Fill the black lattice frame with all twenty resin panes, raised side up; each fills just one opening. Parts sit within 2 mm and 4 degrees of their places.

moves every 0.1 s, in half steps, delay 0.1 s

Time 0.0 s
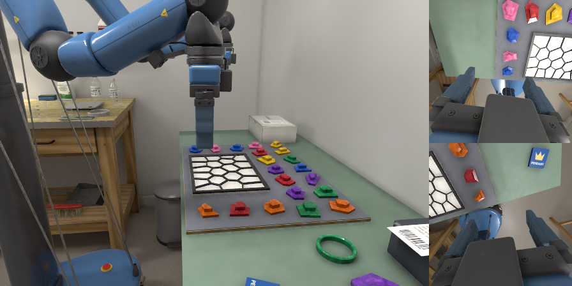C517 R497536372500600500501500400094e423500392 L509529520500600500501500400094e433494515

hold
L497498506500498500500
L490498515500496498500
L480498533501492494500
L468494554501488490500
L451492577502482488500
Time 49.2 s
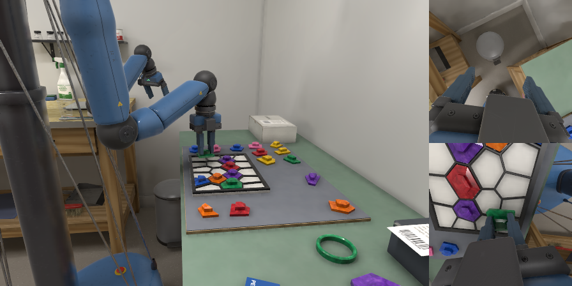C517 R492578470501600500409501459026e441544413 L433551587519590539587502451094e392544506

R477510525502514500500
R490518513502506500500
R497522504
R500514500
hold
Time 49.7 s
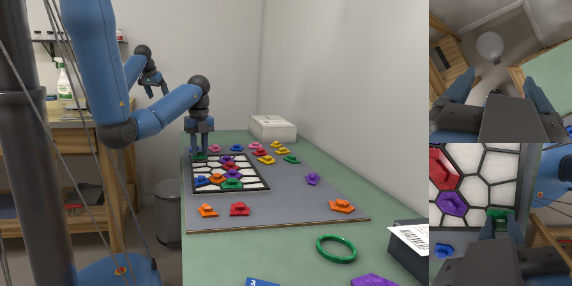C517 R488582475500600500405500468026e440544414 L433551587519590539587502451094e392544506

hold
R500498500504500501500
R500498500508502503500
R502498500509502505500
R502498502509500505500
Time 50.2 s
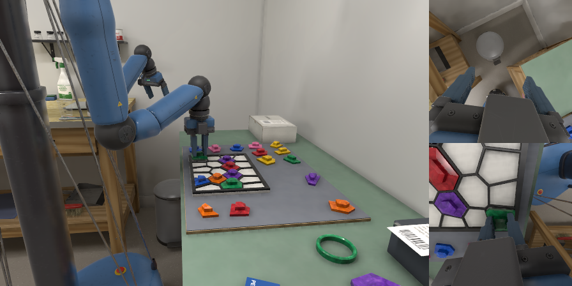C517 R488582475499600504405500468026e440544412 L433551587519590539587502451094e392544506

R500500502
R500504500
R500508500
R500510500
R500508500
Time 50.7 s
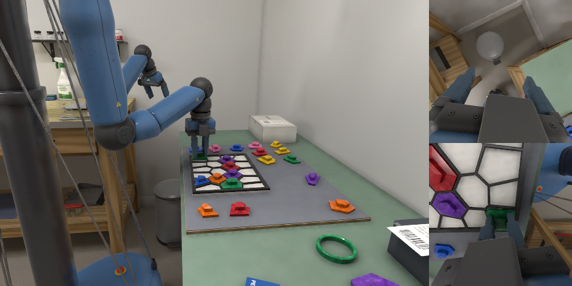C517 R488583475497600507405499468026e440544412 L433551587519590539587502451094e392544506

R500508500500500500510
hold
hold
hold
hold
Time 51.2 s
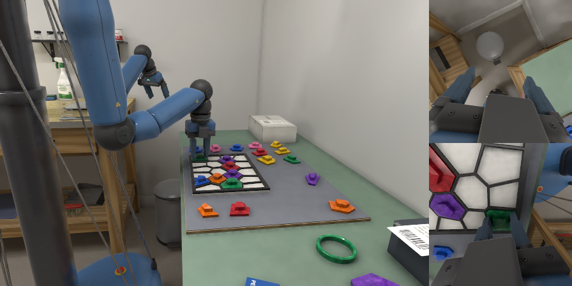C517 R488585475497600507405499468036e439544412 L433551587519590539587502451094e392544506

hold
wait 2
R500486498
R502474500500500500510
R509474511
R523482525
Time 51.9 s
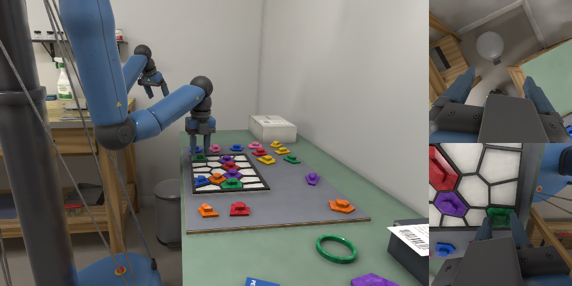C517 R489581475497600507405499468036e440544412 L433551587519590539587502451094e392544506

R544492545498496498500
R562498565498494498500
R581500583496494499500
R592498593496494497500
R592498591496492497500
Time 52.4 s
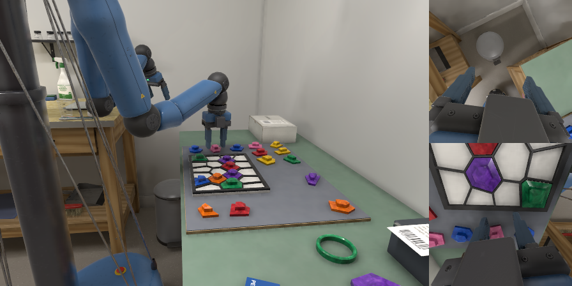C517 R505580492498600504407499464046e453540427 L433551587519590539587502451094e392544506

R583498580496492497500
R564496561498492496500
R546498543498494496500
R529508525
R516514512500498498500
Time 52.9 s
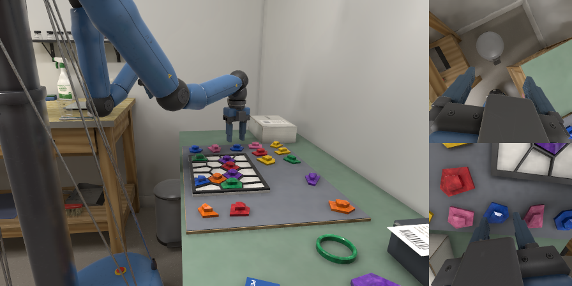C517 R523580510500600500409500458046e470526448 L433551587519590539587502451094e392544506

R507510505
hold
hold
hold
R498512500
R500524500
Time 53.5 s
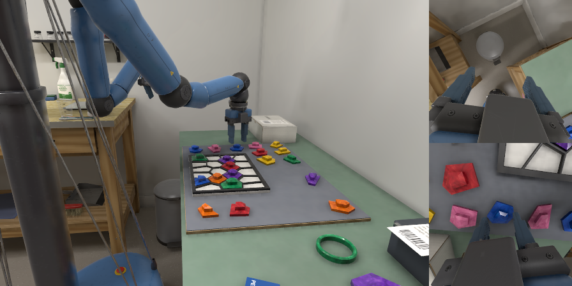C517 R524582511500600500409500458046e472524450 L433551587519590539587502451094e392544506

R500524498
R500518500500500500460
R500510500500500500460
R500502500502500500460
R500500500502500500460
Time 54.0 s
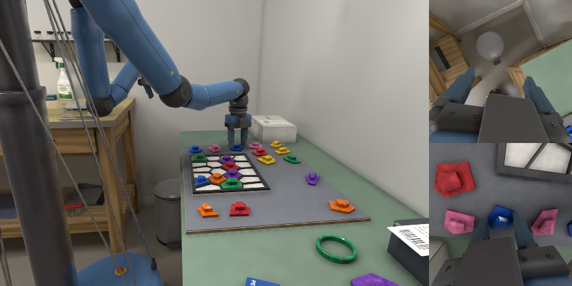C517 R524587511500600500409500458040e472524450 L433551587519590539587502451094e392544506

hold
hold
R500498498
R500488498
R498478498500498500500
R495470491500494500500
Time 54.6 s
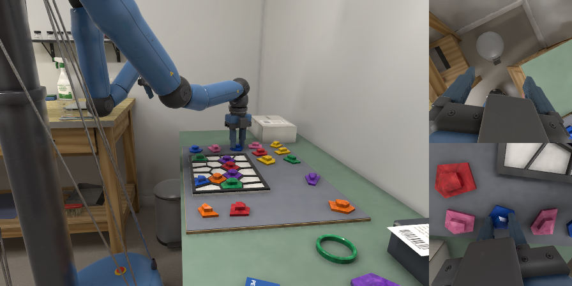C517 R524586510500600501409501458030e472524449 L433551587519590539587502451094e392544506

R491466477498488500500
R486470455498480500500
R480480434500468500500
R470492407500456500500
R464496388498446500500
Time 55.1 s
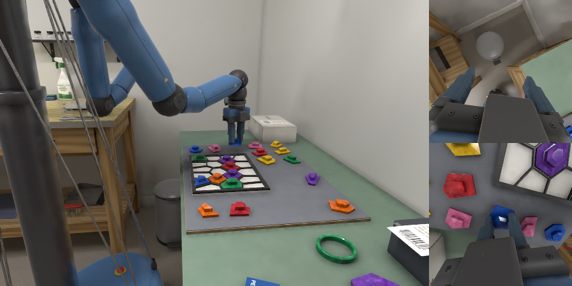C517 R521579501501600501418501443030e467530442 L433551587519590539587502451094e392544506

R461500380498442500500
R461502378498442500500
R461502378498442502500
R463500382498442500500
R467500399498452500500
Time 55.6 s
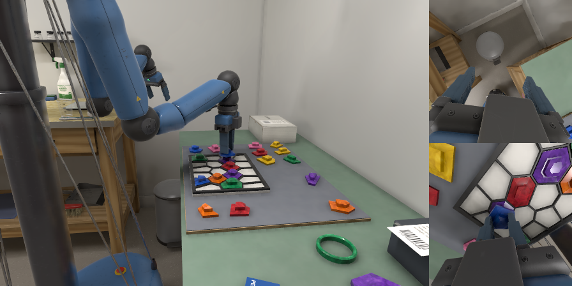C517 R512578473500600501453501412030e451541420 L433551587519590539587502451094e392544506

R474502421498462500500
R483506448498474500500
R490512469498484500500
R496518486
R500522496
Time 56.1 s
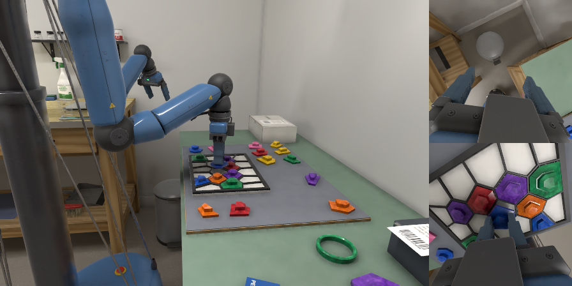C517 R505579450500600500488500401030e440544410 L433551587519590539587502451094e392544506

R500514500
hold
hold
R500502500
R500506500
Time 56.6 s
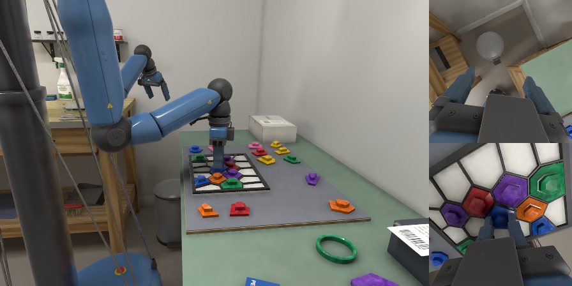C517 R505582450500600500489500401030e439544409 L433551587519590539587502451094e392544506

R500508500
R500508500
R500508500
R500508500500500500510
hold
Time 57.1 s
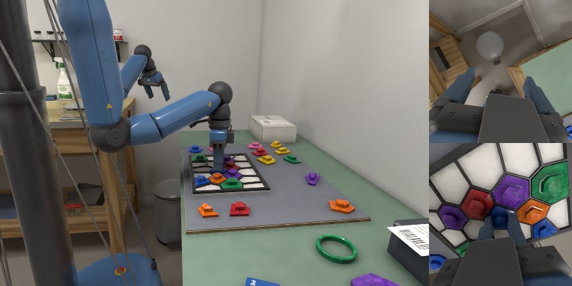C517 R505585450500600500489500401030e439544409 L433551587519590539587502451094e392544506

hold
hold
hold
hold
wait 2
R500486500
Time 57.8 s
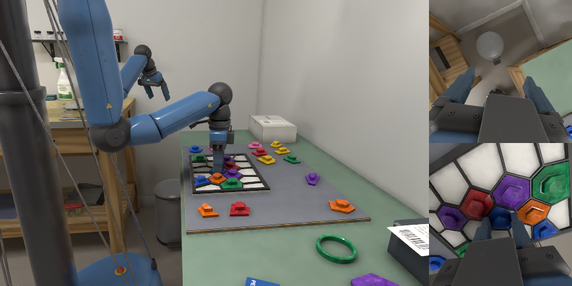C517 R505585450500600500489500401040e439544409 L433551587519590539587502451094e392544506

R502472500500500500512
R514472498
R532482496500502500500
R559492491500508500500
R587496487500512500500
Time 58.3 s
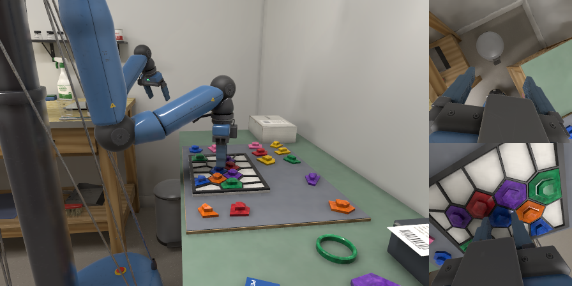C517 R508580449500600500488500401046e442544410 L433551587519590539587502451094e392544506

R611500486500514500500
R627500484500514500500
R631498482500514498500
R631498482500516498500
R631500482500516498500
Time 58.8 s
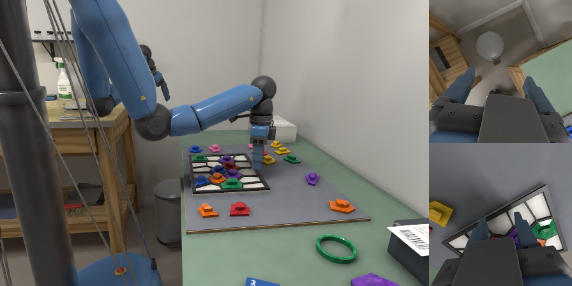C517 R538580445499600500476500403052e466538418 L433551587519590539587502451094e392544506

R629498482500516498500
R617498483500514498500
R601500487500512498500
R571506491500508498500
R542512495500504498500
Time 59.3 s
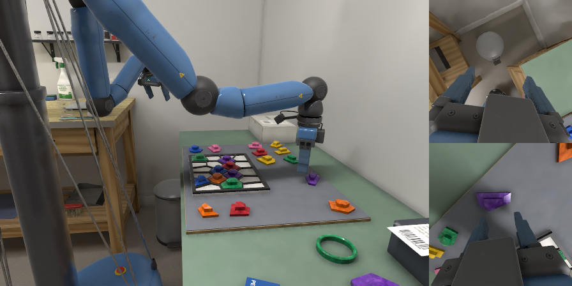C517 R571580441499600500463500407052e494521421 L433551587519590539587502451094e392544506

R518510498
hold
hold
hold
R500512500500502500500
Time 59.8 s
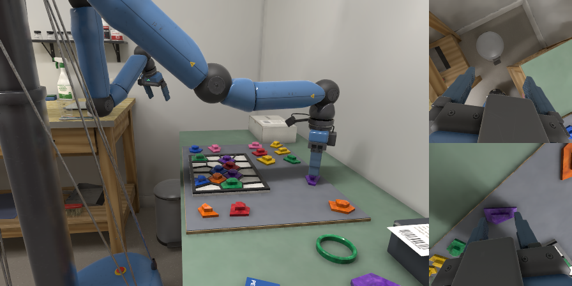C517 R577582440500600500461500408052e499515421 L433551587519590539587502451094e392544506

R500524500
R498526500
R498520500500500500460
R500510500500500500460
R500502500500500500460
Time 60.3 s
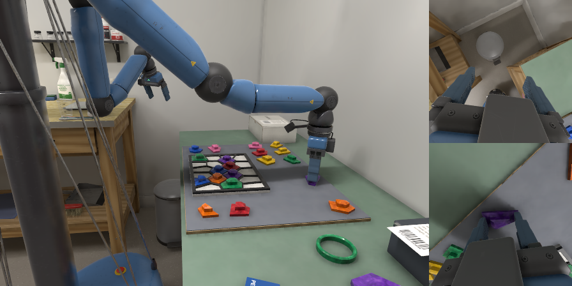C517 R577587440500600500460500408052e500514422 L433551587519590539587502451094e392544506

hold
R500498500500500500460
R500498500500500500490
R500496500500500500490
R500488500500500500490
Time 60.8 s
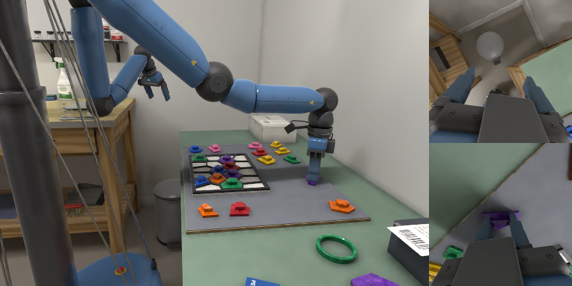C517 R577587440500600500460500408035e500514422 L433551587519590539587502451094e392544506

R498478500
R488470498500504500500
R475466495500508500500
R452470488500514500500
R427480483500522500500
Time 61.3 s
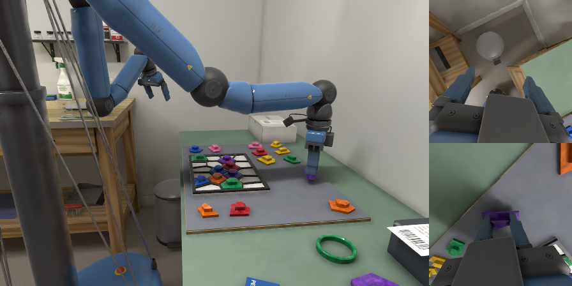C517 R574581439500600500457500410035e496518421 L433551587519590539587502451094e392544506

R400492476500532500500
R379498471500538502500
R369500468500542502500
R369500468500542502500
R369502470500542502500
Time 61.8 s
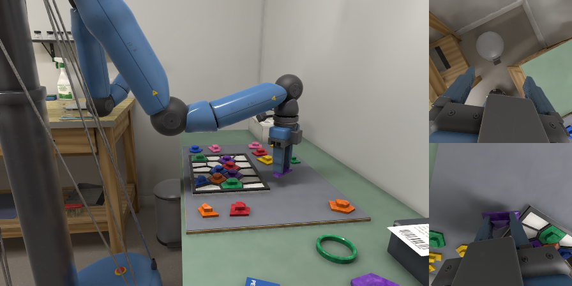C517 R547578433501600500432501426035e470536415 L433551587519590539587502451094e392544506

R369502470500542502500
R369502470500542502500
R373502469500540502500
R392500473500536502500
R417502478500528502500
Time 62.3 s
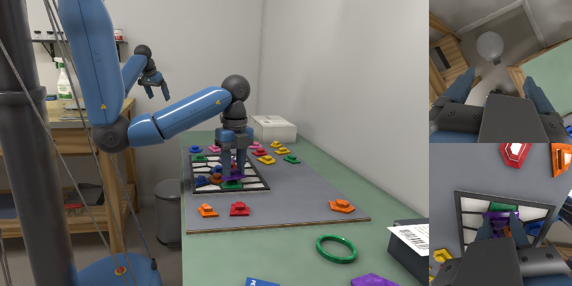C517 R511578424501600501409501458035e437544407 L433551587519590539587502451094e392544506

R444506487500518500500
R467512492500510500500
R485518496
R496522499500502502500
R500516500
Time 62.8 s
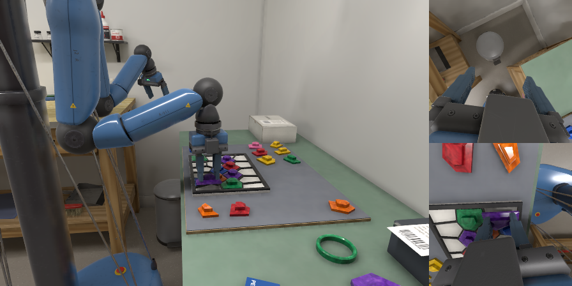C517 R497580421500600501404501472035e422543403 L433551587519590539587502451094e392544506

hold
hold
hold
R500502500
R500504502
R500508502
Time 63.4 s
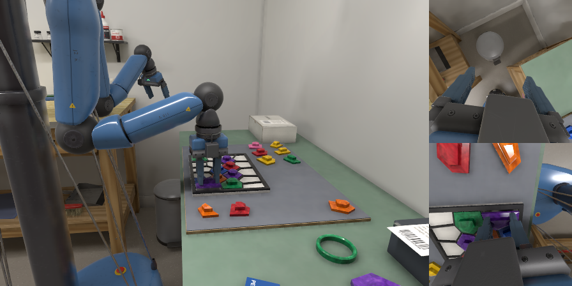C517 R497583421500600501404500473035e422543403 L433551587519590539587502451094e392544506

R500508500
R500508500
R500508500500500500510
hold
hold
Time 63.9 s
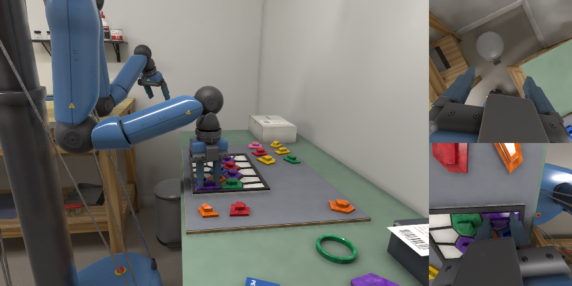C517 R497585421500600501404500473035e421543403 L433551587519590539587502451094e392544506

hold
hold
hold
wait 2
R500486500
R502472500
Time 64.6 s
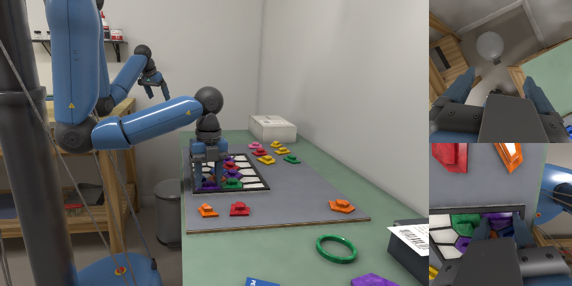C517 R497585421500600501404500473045e421543403 L433551587519590539587502451094e392544506

R512474497
R529482492
R559490485
R586498479500502500500
R610500474
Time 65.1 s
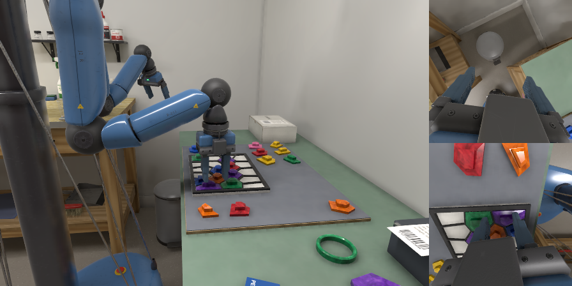C517 R504580419500600501404500473045e429544405 L433551587519590539587502451094e392544506

R623500471
R627498468
R627498468
R625498468
R625498468498500498500
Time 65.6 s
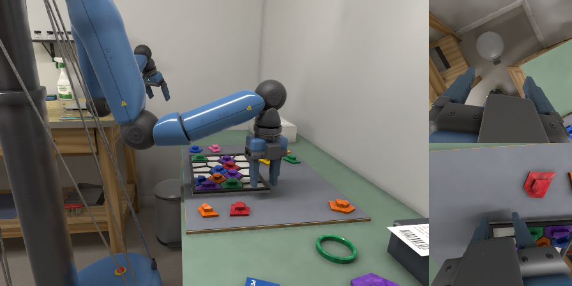C517 R537580411499600501403500474045e460540407 L433551587519590539587502451094e392544506

R627500470
R627500470
R614498474
R596500478
R568506483500502498500
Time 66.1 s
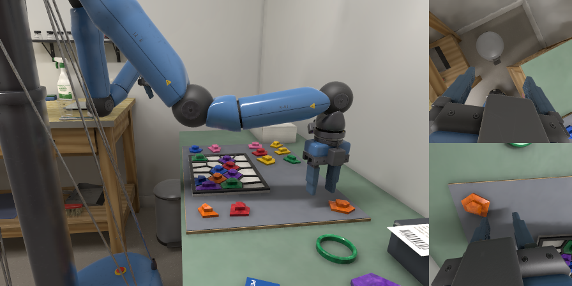C517 R571580403499600500403499474045e491524405 L433551587519590539587502451094e392544506

R541512491
R518510498
hold
hold
R500512500500500498500
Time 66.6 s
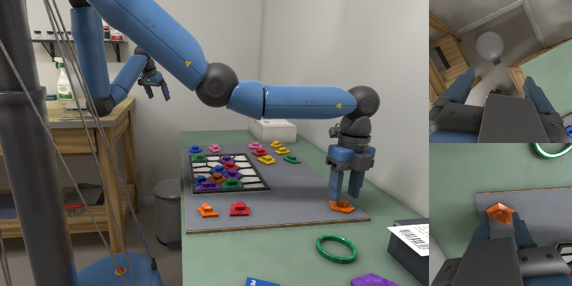C517 R581582400500600500403500475045e502514403 L433551587519590539587502451094e392544506

R500526500
R500526500
R500518500500500500460
R500510500500500500460
R500502500500500498460
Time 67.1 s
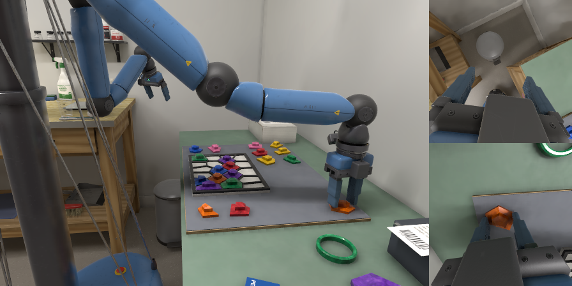C517 R581587400500600500403500475045e502514404 L433551587519590539587502451094e392544506

hold
hold
R500500500500500502466
hold
hold
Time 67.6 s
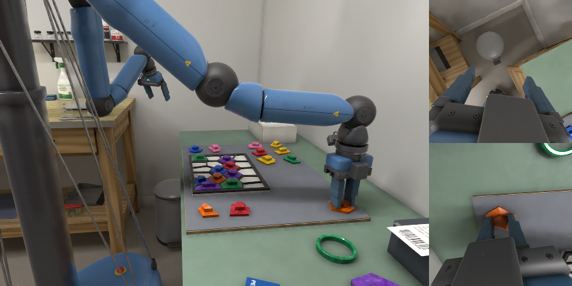C517 R581587401501600500403501475029e502514404 L433551587519590539587502451094e392544506

R498498500
R498490500
R498478502
R489468507500498498500
R471466514500496500500
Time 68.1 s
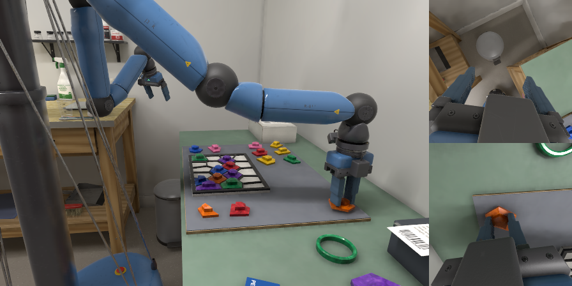C517 R581585401500600500403500475029e502515404 L433551587519590539587502451094e392544506

R447472525500494500500
R422480536500492500500
R401490545500490502500
R388496552500488502500
R382500555500486502500
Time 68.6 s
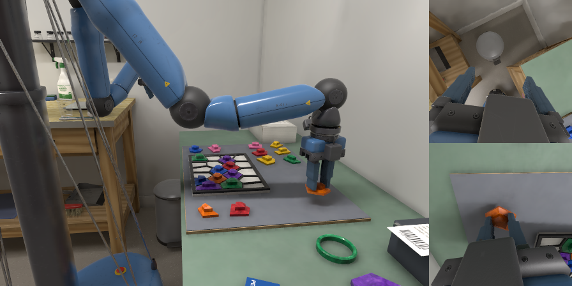C517 R565578409501600500405501469029e484529407 L433551587519590539587502451094e392544506

R382502555500486502500
R384502553500488502500
R384502553500488502500
R382502555500488502500
R382502555500488502500
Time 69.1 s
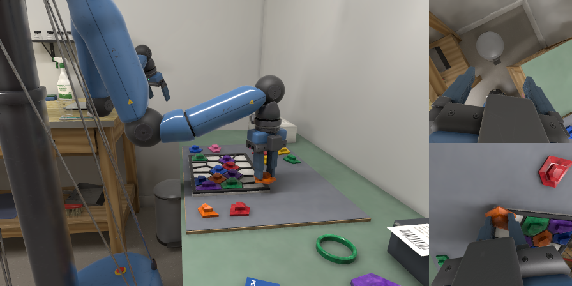C517 R533578423501600500410501457029e456541410 L433551587519590539587502451094e392544506

R384500555500486502500
R386500552502486502500
R395502547502488502500
R410504541500492502500
R437506530500494502500
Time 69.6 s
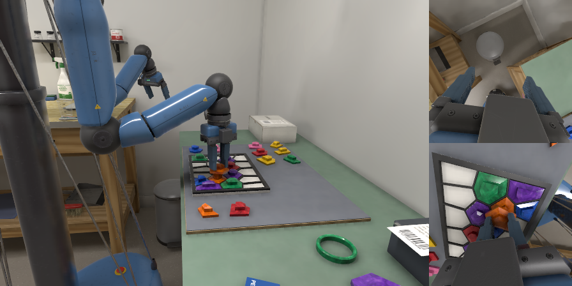C517 R502578437501600500415501447029e432544405 L433551587519590539587502451094e392544506

R462512519
R483518510502498500500
R496522502
R500514500
R500506500
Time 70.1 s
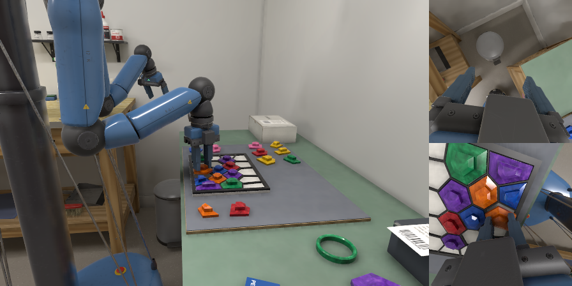C517 R492582442500600501417501444029e426543401 L433551587519590539587502451094e392544506

hold
hold
R500502500
R500504500
R500506500
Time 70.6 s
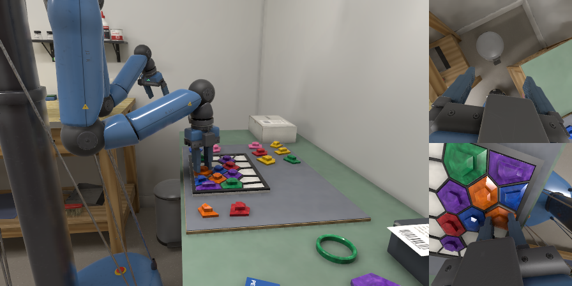C517 R492583442500600501417501444029e426543401 L433551587519590539587502451094e392544506

R500508500
R500508500
R500508500500500500510
hold
hold
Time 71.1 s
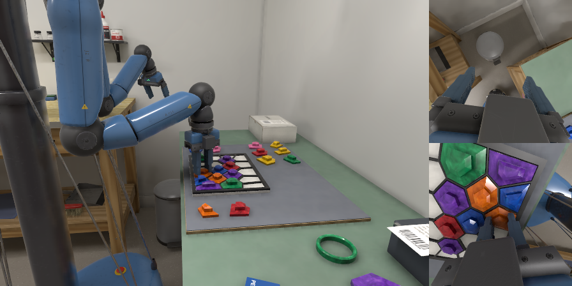C517 R492585442500600501417501444029e426543401 L433551587519590539587502451094e392544506

hold
hold
hold
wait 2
R500486500
R502472498
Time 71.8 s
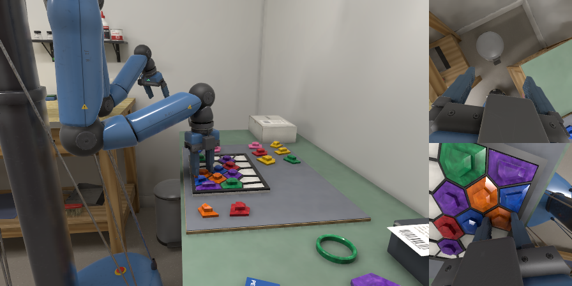C517 R492585442500600501417501444039e426543401 L433551587519590539587502451094e392544506

R505472495500502500500
R513476490502504498500
R528468478503508494500
R542454465505512489500
R558442448506518485500
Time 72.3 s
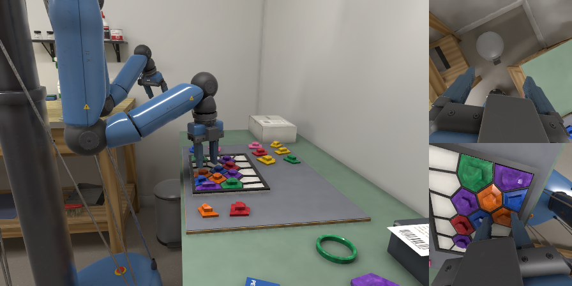C517 R497576438504600502415505448039e427544402 L433551587519590539587502451094e392544506

R570434431506522481500
R570436417503524479500
R565444405501524478500
R555452394497524478500
R546458385495526478500
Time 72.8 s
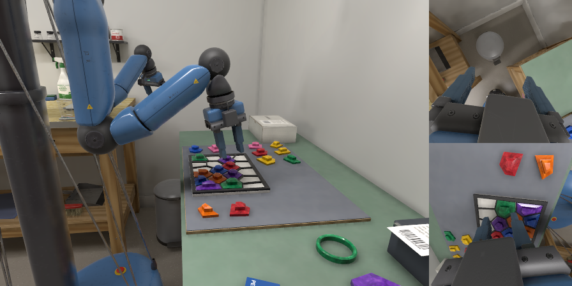C517 R515560417523597504408523467039e433544406 L433551587519590539587502451094e392544506

R540464380493526479500
R531472379491524479500
R519480395492522483500
R510486416492518487500
R503490443493512491500
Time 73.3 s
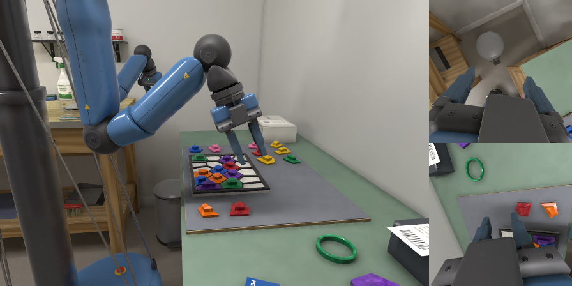C517 R522552389538592494408537485039e436544406 L433551587519590539587502451094e392544506

R500494466
R500498484496504499500
hold
R500500500500500500500
hold
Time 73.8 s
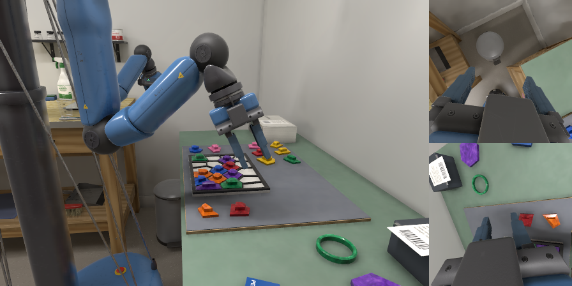C517 R523551380542590488409540489039e436544406 L433551587519590539587502451094e392544506

R500500500
B500500499
B500500493
B500499480
B500499466
B500499454
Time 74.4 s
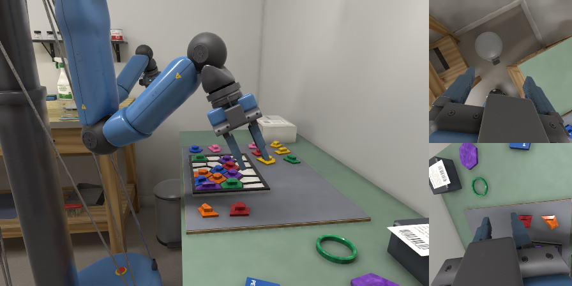C517 R521551377541590487409540491039e435544405 L437551586521590538586502449094e394544506

B500498443
B500498435
B499498430
B499498428
B500498429
